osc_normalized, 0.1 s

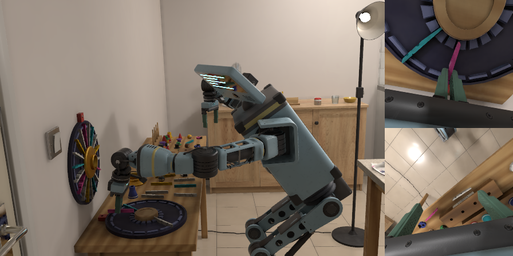R 340 -297 214, -1 0 -100, 48 88 0, 110. L 702 411 42, 17 -1 -98, 2 100 0, 6. Base. Camera 317 1809 678, 6 -97 -23, -100 -5 -5

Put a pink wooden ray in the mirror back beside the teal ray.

[0.000, 0.000, 0.000, 0.000, 0.000, 0.000, -1.00, -0.009, 0.003, -0.024, 0.000, 0.000, 0.000, 1.00, 0.000, 0.000, 0.000]
